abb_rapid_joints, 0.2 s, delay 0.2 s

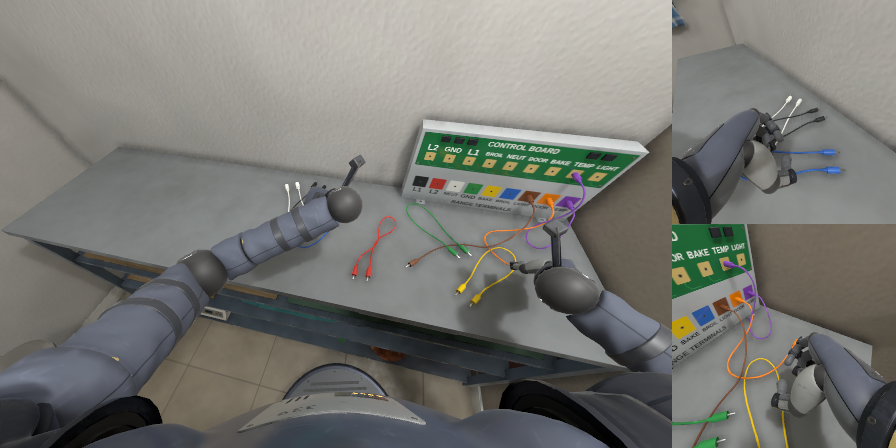R joints -43 61 21 135 8 -83 136, 379 -481 92, 57 0 -82, 0 -100 0, 13, tips 17 27 106, 17 67 108, 7 43 74, -10 40 66, -22 39 59. L joints 51 8 -66 94 2 -106 129, 588 4 105, 46 -26 -85, -49 -87 0, 13, tips 17 -27 107, 17 -67 108, 6 -44 74, -10 -40 66, -21 -39 60. Torso joints 751. Base. Head -2 52. Camera 125 -3 596, 62 -2 -79, -3 -100 0
T_ROB_R: MoveAbsJ [-43.2,61.4,20.7,135.3,8.0,-83.2,136.5], vmax, fine, tool0;
T_ROB_R: g_MoveTo 13.0;
T_ROB_R: Set_thumb [17.0,27.3,106.2];
T_ROB_R: Set_index [17.2,67.5,107.9];
T_ROB_R: Set_middle [6.6,43.0,73.6];
T_ROB_R: Set_ring [-9.8,40.1,66.2];
T_ROB_R: Set_little [-21.5,38.7,59.5];
T_ROB_L: MoveAbsJ [50.8,8.0,-66.5,94.4,1.5,-106.4,129.1], vmax, fine, tool0;
T_ROB_L: g_MoveTo 13.1;
T_ROB_L: Set_thumb [17.1,-27.2,106.6];
T_ROB_L: Set_index [17.4,-66.7,107.6];
T_ROB_L: Set_middle [6.4,-43.8,74.3];
T_ROB_L: Set_ring [-10.0,-40.2,66.4];
T_ROB_L: Set_little [-21.4,-39.4,60.0];
Set_torso [751.0];
Set_base [0.0,0.0,0.0];
Set_head [-1.9,51.8];

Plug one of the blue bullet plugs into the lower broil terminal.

T_ROB_R: MoveAbsJ [-43.2,61.4,20.6,135.3,8.0,-83.2,136.5], vmax, fine, tool0;
T_ROB_R: g_MoveTo 13.2;
T_ROB_R: Set_thumb [17.7,27.0,106.2];
T_ROB_R: Set_index [17.2,67.1,107.7];
T_ROB_R: Set_middle [6.6,43.2,73.1];
T_ROB_R: Set_ring [-9.8,40.2,66.0];
T_ROB_R: Set_little [-21.3,38.7,59.5];
T_ROB_L: MoveAbsJ [50.2,-1.6,-71.0,76.5,-2.6,-99.1,138.6], vmax, fine, tool0;
T_ROB_L: g_MoveTo 13.5;
T_ROB_L: Set_thumb [16.9,-26.8,106.7];
T_ROB_L: Set_index [17.4,-66.8,107.6];
T_ROB_L: Set_middle [6.3,-43.7,75.1];
T_ROB_L: Set_ring [-10.0,-40.2,66.6];
T_ROB_L: Set_little [-21.2,-39.4,60.1];
